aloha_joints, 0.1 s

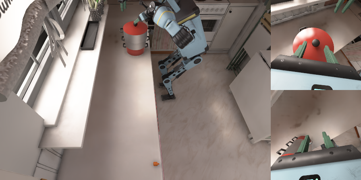R joints 155 28 -101 78 -61 102 -102, 541 -173 271, 1 1 -100, -48 -88 -1, 44. L joints -7 129 77 125 110 -55 -149, 438 102 310, 49 -52 -70, -73 -68 0, 60. Torso joints 358. Base. Camera 574 1244 971, -6 -58 -81, -100 10 0
[-0.125, 2.256, 1.338, 2.174, 1.927, -0.953, -2.600, 0.54, 2.711, 0.496, -1.757, 1.358, -1.070, 1.779, -1.774, 0.40, 0.358, 0.000, 0.000, 0.000]

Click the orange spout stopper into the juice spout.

[-0.118, 2.262, 1.345, 2.159, 1.946, -0.965, -2.610, 0.54, 2.717, 0.486, -1.751, 1.334, -1.067, 1.797, -1.782, 0.40, 0.358, 0.000, 0.000, 0.000]
